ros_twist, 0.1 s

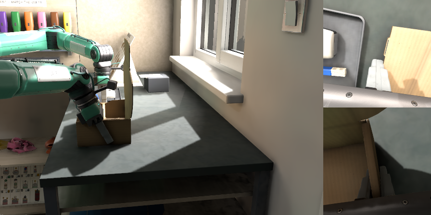R 634 -230 23, 44 -3 -90, 1 -100 4, 11. L 622 181 20, 1 0 -100, 1 -100 0, 0. Base. Camera 635 -1148 394, 17 94 -29, 99 -17 1

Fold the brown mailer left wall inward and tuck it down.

right_twist: {linear: {x: 0.000, y: 0.000, z: 0.000}, angular: {x: 0.00, y: 0.00, z: 0.00}}
right_gripper: {position: 0.010}
left_twist: {linear: {x: 0.004, y: -0.028, z: 0.076}, angular: {x: -0.11, y: 0.01, z: 0.00}}
left_gripper: {position: 0.000}
cmd_vel: {linear: {x: 0.000, y: 0.000}, angular: {z: 0.00}}
